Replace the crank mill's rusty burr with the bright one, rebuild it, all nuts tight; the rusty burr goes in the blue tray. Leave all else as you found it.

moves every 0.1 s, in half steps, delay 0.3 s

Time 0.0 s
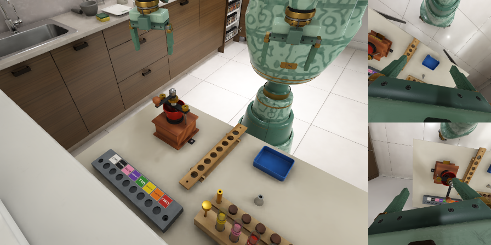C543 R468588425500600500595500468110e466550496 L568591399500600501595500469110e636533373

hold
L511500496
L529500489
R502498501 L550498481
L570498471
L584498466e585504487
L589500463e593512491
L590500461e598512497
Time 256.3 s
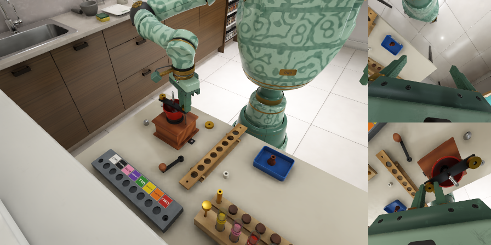C543 R493626393499600499457501590023e457570458 L627591373500600500599500488110e698539386

R500506500500612500500
R500506500500612500500
R500506500501610498500
R500506500501612498500
R500506500500610500500
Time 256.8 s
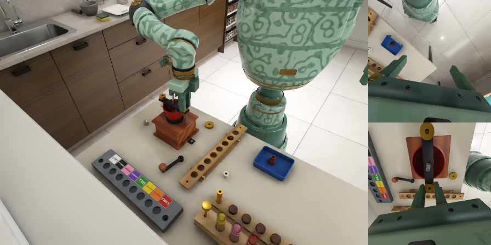C543 R493626394499600500564501576023e457567457 L627591373500600500599500488110e698539386

R500506500500610500500
R500506500500610500500
R500506500500610500500
R500506500500612500500e500504500
R500506500501610498500
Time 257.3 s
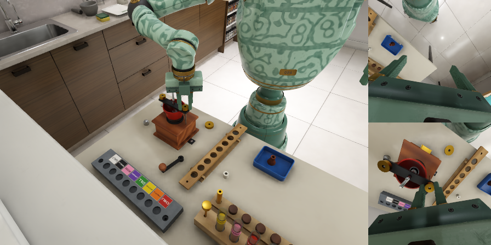C543 R493626394499600500598501483023e456565456 L627591373500600500599500488110e698538386

R500506500501612498500
R500506500500602500500
R500506500500564500500
hold
R500506500500504500500
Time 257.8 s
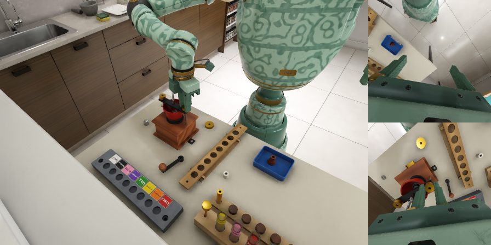C543 R493626394500600501536501407023e456565456 L627591373500600500599500488110e698539386

hold
hold
R500506500500498500513
hold
hold
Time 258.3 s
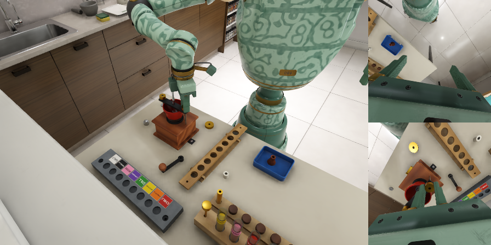C543 R493626393500600501526500403023e456564456 L627591373500600500599500488110e698539386

hold
R502498501500492500500
R500498503500456500500
R499500502500418500500
R500500500500402500500
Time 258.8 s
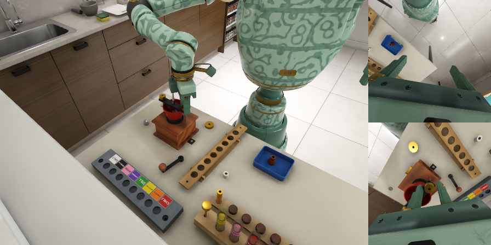C543 R493627393500600501527501404036e456565456 L627591373500600500599500488110e698539386

R500498500500398500500
R500498500500398500500
R500498500500398500500
R500500500500400500500
R500500503497398500500e504510505
